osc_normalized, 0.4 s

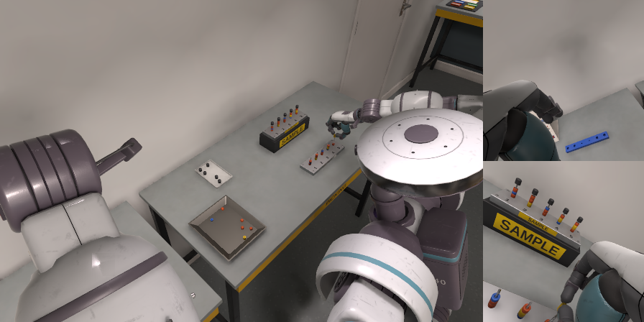R 440 -669 82, 9 -3 -100, 94 -34 10, 0, tips 24 44 133, 28 70 136, 9 55 82. L 501 515 675, 0 0 -100, -100 0 0, 119, tips 21 14 152, 30 -130 154, 6 -130 154. Base. Camera 100 610 1130, 41 -59 -70, -83 -56 -2

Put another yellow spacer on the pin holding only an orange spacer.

[-0.001, -0.013, -0.003, 0.000, 0.000, 0.000, 1.00, 0.000, 0.000, 0.000, 0.000, 0.000, 0.000, 0.000, 0.000, 0.000, 0.000, 0.000, 0.000, 0.000, 0.000, 0.000, -1.00, 0.000, 0.000, 0.000, 0.000, 0.000, 0.000, 0.000, 0.000, 0.000, 0.000, 0.000, 0.000]
